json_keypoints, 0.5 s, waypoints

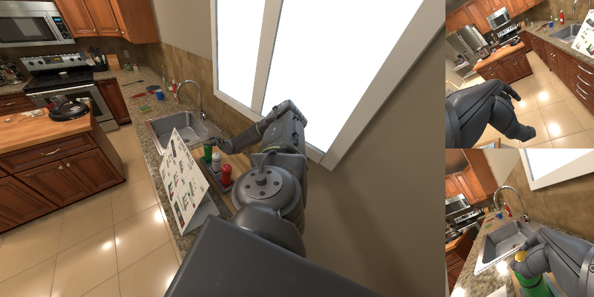R 446 -622 1087, 85 24 -47, 28 -96 0, 0, tips 14 30 103, 14 45 103, 5 41 54, -8 34 48, -18 34 43. L 426 345 1253, -9 -24 -97, -94 34 0, 37, tips 12 -5 104, 13 -73 106, 5 -37 62, -9 -34 55, -18 -33 50. Base. Head -65 42. Camera 88 -78 1619, 31 -68 -67, -91 -42 0
{"right": {"points": [344.5, -651.0, 1143.7, 443.3, -611.9, 1087.2, 449.0, -631.6, 1087.2], "thumb": [14.5, 29.9, 103.1], "index": [14.1, 45.1, 102.8], "middle": [4.8, 40.9, 54.3], "ring": [-8.2, 34.3, 48.1], "little": [-18.2, 34.5, 43.3]}, "left": {"points": [437.3, 373.9, 1369.3, 399.8, 354.9, 1253.4, 453.1, 335.6, 1253.2], "thumb": [12.3, -5.3, 104.5], "index": [12.9, -72.5, 105.6], "middle": [5.5, -36.7, 62.4], "ring": [-8.7, -33.9, 55.5], "little": [-18.2, -33.0, 50.1]}, "base": [0.0, 0.0, 0.000], "head": [-1.134, 0.727]}

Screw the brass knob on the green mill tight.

{"right": {"points": [339.6, -622.2, 1144.0, 444.9, -614.7, 1086.1, 444.4, -634.6, 1086.0], "thumb": [18.7, 66.4, 80.6], "index": [20.0, 18.0, 85.1], "middle": [4.9, 38.5, 55.1], "ring": [-8.2, 35.1, 47.0], "little": [-18.0, 34.8, 42.9]}, "left": {"points": [436.5, 375.1, 1369.1, 399.0, 355.9, 1253.2, 452.5, 336.5, 1253.1], "thumb": [12.2, -4.6, 104.5], "index": [12.9, -73.2, 105.6], "middle": [4.7, -36.2, 62.2], "ring": [-8.7, -34.0, 55.6], "little": [-18.0, -33.1, 50.1]}, "base": [0.0, -0.1, 0.001]}
